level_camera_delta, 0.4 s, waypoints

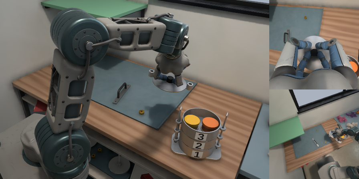R 150 424 757, 16 81 56, 37 48 -80, 32, tips 0 -24 154, 19 0 153, 0 27 156, -27 0 156. Base. Camera 667, 1 55 84, 100 -2 0

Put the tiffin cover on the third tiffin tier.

R594496376497476490485t500500500i500500499m500492497r508500497 B500500500
